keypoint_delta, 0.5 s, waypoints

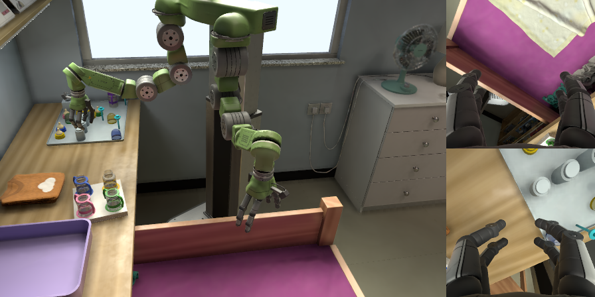R -630 837 1490, -5 100 7, 30 -5 95, 48, tips 18 -32 146, 18 32 147, -18 32 146, -18 -32 147. L 135 783 845, 0 100 0, -69 0 -72, 126, tips 18 74 147, 18 -74 147, -18 -74 147, -18 74 147. Base. Camera 977, 2 54 84, 100 -3 0

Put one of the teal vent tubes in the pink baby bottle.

R449514691491501508496496515t500500500i500501500m500499500r500500500 L500500500 B500500500
